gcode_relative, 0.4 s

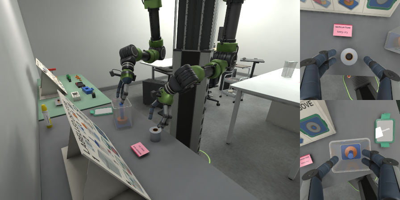R 428 -197 153, 24 -20 -95, -63 -77 0, 56, tips 0 -37 145, 12 37 147, -12 36 147. L 456 24 98, 38 -19 -91, -45 -90 0, 67, tips 0 43 146, 12 -41 147, -12 -41 147. Base. Camera 989 316 457, -79 -48 -39, -51 86 -1

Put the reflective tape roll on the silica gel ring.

T1 G91 G1 X1.3 Y-13.8 Z18.2 A-4.3 B1.1 C10.3 S56.7
T2 G91 G1 X-0.2 Y0.4 Z-0.1 A-0.1 B-0.1 C-9.1 S67.2
